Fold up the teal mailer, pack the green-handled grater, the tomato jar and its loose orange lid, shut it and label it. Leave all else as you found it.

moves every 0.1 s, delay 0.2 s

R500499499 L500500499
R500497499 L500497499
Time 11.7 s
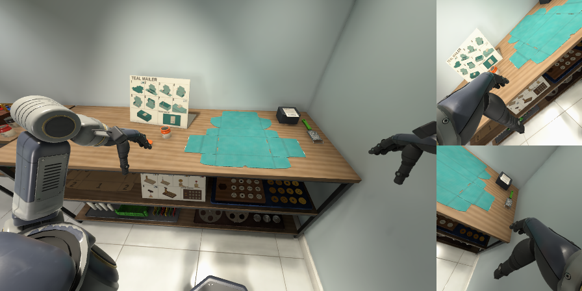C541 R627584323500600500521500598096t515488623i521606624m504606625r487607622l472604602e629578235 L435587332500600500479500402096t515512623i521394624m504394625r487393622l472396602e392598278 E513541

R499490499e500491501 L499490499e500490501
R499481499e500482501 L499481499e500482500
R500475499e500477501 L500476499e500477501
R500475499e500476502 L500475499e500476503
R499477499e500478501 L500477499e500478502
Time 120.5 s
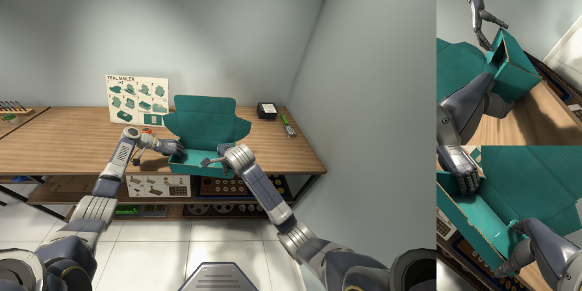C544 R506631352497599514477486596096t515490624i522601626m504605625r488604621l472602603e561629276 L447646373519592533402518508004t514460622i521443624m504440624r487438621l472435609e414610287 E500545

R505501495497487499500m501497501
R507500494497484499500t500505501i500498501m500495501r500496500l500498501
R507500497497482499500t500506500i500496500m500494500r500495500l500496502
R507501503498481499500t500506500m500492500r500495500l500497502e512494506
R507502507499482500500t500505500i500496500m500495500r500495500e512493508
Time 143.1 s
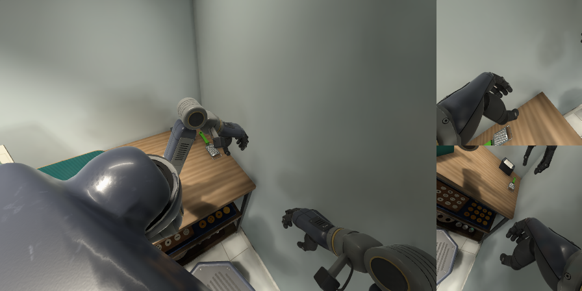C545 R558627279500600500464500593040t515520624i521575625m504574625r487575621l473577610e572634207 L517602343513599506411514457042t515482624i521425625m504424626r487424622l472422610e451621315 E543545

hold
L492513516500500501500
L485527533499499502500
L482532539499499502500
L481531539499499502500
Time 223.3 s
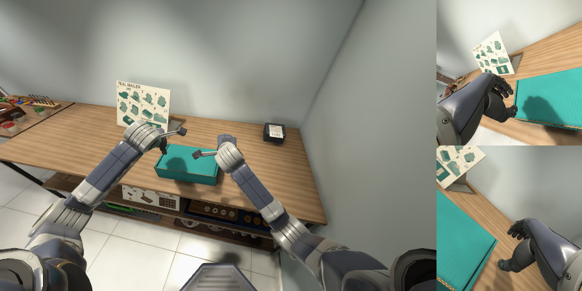C545 R505621360500594534498466594064t515507624i521586625m504586625r487587622l472588609e557627278 L444612355496599514531514406026t515474624i521432625m504433625r488432622l472430609e402604280 E500545

hold
hold
hold
hold
Rt500499500i500502500
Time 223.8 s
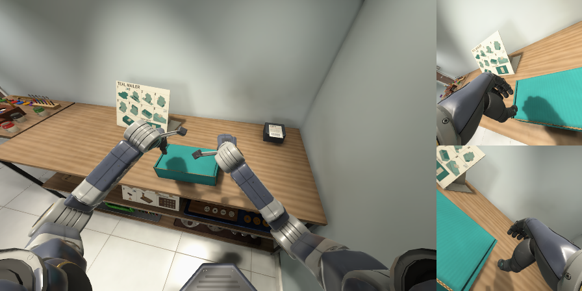C545 R505621360499594534498466594064t515507624i521586625m504586625r487587622l472588609e557627278 L444612355496599513531514406026t515474624i521432625m504433625r488432622l472430609e401603280 E500545

Rt500494501i501508501m500504501r500490498l501497501
Rt500487500i502511501m501511501r501471487l503477500
Rt501483499i503516499m502517500r502456464l507454483
Rt501486498i502510499m502516499r503464451l506454458
Ri501508498r501482459l502474452
Rr501497478l500496470
Rl501502488
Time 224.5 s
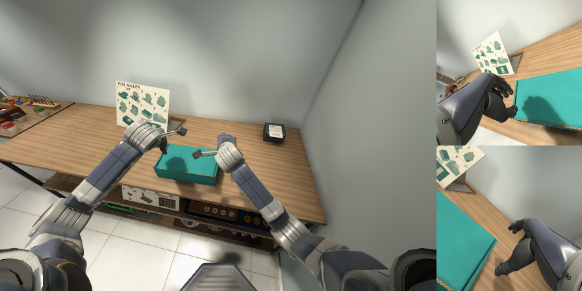C545 R505621360499594534498466594096t515490624i523603625m506602626r489543589l478543593e557627278 L444612355496599513531514406026t515474624i521432625m504433625r488432622l472430609e401603279 E500545

Rt500505501i500499500m500498500r500500498l501501496
R514499505501502499500t500514501i500492500m500489500r500500499
R532499513503504498500t500514501i500491500m500488500
R542499518504504498500t500513500m500488500l500500499
R544498518505504497500t500512500i500492499m500488500
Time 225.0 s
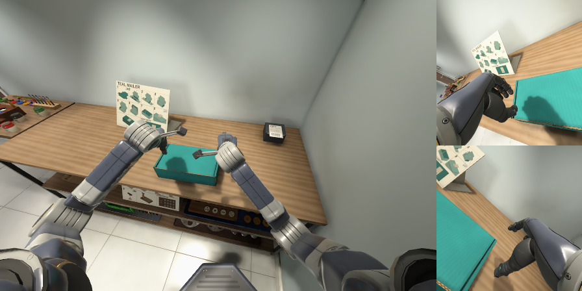C545 R509621362501594535500465594087t515497624i523597627m506600625r490540566l479539560e559628277 L444612355496599513531514406026t515474624i521432625m504433625r488432622l472430609e401603279 E500545

R544498518505505497500t500514500i500490499m500488500
R544499518505505497500t500514500i500490500m500488500
R543499518504505497500t500512500i500488500m500488500
R543498518504505497500t500510500i500488500m500488500
R543498519505505497500t500503500i500488500m500490500e512498500
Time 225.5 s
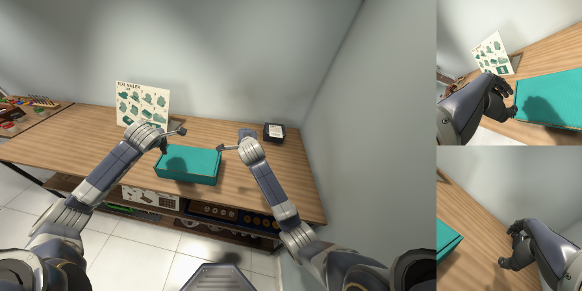C545 R531621372509590542505457590054t515514624i523584625m506583625r490540566l479539560e563629274 L444612355496599513531514406026t515474624i521432625m504433625r488432622l472430609e401603279 E500545

R543499519505505497500t500502500i500495500m500495500e512497501
R543499518505505497500t500498500i501500500m501500500e510497502
R543498518505505497500t500506499i500498499m500498499r500500499
R543498518504505497500t500502500i500498500m500498500r500501500
R543498518504505497500t500506499i500496499m500496499r500500499
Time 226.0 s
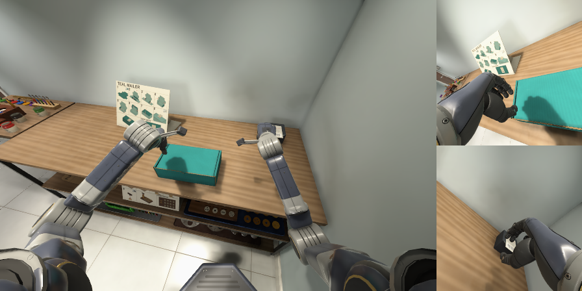C545 R555620384518586548511450586034t515522624i523571625m506571625r490540566l479539560e569628273 L444612355496599513531514406026t515474624i521432625m504433625r488432622l472430609e401603279 E500545

R543499518505505497500t500499500i500501500m500500501
R543499518505505497500i500500501r500500501
R529499512503504498500i500501501r500500501
R512499504502502499500
hold
